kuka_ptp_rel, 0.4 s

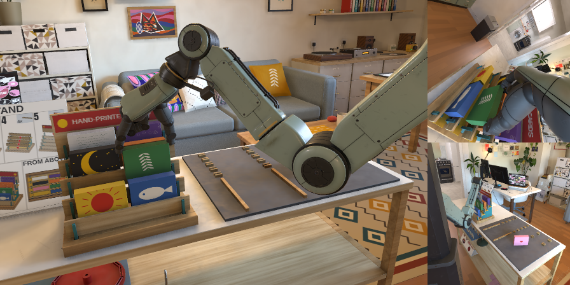R joints 27 33 102 17 -95 -52, 683 -251 200, 15 -34 -93, 91 42 -1, 70, tips 20 -4 149, 19 117 150, 8 54 76, -13 51 67. Torso joints 594. Base. Camera 463 467 469, 8 -93 -35, -100 -7 -4

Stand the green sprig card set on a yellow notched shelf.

PTP_REL {A1 0.00, A2 -0.74, A3 -0.38, A4 -0.03, A5 1.07, A6 -0.34}
GRIP(55.8)
